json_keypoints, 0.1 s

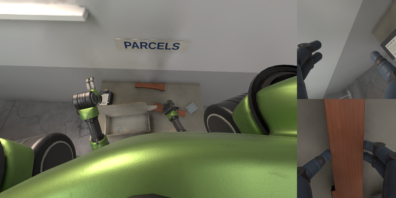R 314 -241 840, -6 -6 -100, -90 43 3, 51, tips 0 -33 145, 12 35 146, -12 35 146. L 473 253 1201, 88 15 -45, -44 -11 -89, 87, tips 0 52 146, 12 -52 147, -12 -52 147. Base. Head -12 69. Camera 88 -11 1814, 35 -7 -93, -20 -98 0
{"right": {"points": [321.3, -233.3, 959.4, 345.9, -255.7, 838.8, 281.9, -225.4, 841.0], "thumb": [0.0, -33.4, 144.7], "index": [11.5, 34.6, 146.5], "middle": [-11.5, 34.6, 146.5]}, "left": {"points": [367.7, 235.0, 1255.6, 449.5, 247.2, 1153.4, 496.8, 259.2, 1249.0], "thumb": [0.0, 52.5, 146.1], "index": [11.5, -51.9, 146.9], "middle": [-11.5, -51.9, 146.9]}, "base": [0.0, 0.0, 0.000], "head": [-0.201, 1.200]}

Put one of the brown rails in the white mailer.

{"right": {"points": [275.4, -227.4, 1001.4, 285.9, -252.7, 881.2, 232.7, -234.7, 886.0], "thumb": [0.0, -8.8, 138.0], "index": [11.5, 12.6, 141.5], "middle": [-11.5, 12.6, 141.5]}, "left": {"points": [366.7, 235.1, 1255.8, 448.5, 247.3, 1153.5, 495.9, 259.3, 1249.6], "thumb": [0.0, 52.7, 146.1], "index": [11.5, -52.3, 146.9], "middle": [-11.5, -52.3, 146.9]}, "base": [-0.1, 0.0, 0.000]}
